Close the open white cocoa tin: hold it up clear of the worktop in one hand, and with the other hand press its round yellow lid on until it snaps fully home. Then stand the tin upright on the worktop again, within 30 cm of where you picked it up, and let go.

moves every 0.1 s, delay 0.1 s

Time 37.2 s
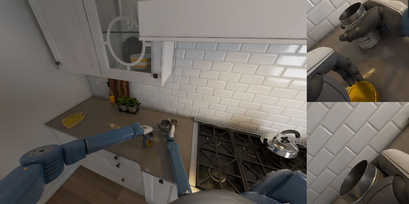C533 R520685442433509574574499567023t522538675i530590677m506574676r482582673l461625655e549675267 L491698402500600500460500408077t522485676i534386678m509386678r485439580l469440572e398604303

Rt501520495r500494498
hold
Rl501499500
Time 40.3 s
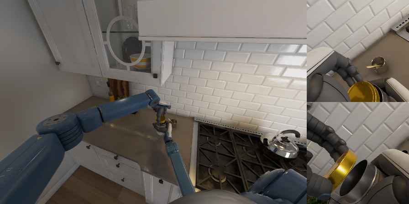C533 R508667425425509566566499575020t521539675i529589677m506571674r482580672l461624655e560676255 L518644416501600498460499408077t523484677i533386678m508386678r485439579l469440572e418577318

L501502501498500499500t501469495
L502502501498500498500e509502501
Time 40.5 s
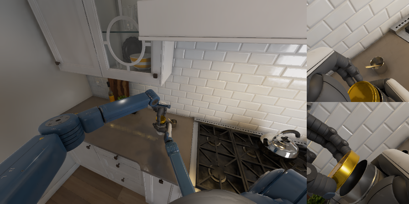C533 R508667425425509566566500575020t521539675i529590677m506571674r482580672l461623655e559675255 L518645417502600496460498408077t523484677i533386678m508386678r485439579l469440572e420577318

L502503501498500498500
L500503501498500499500
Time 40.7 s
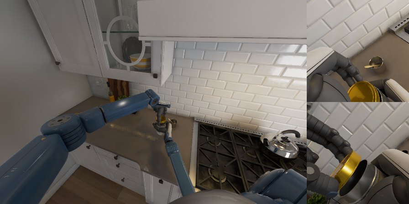C533 R508667425425509566566500575020t521539675i529590677m506571674r482580672l461623655e559675255 L519646418503600494460496409077t522484676i533386678m508385678r485439579l469440572e421578318

L499504500498500499500
L499504499
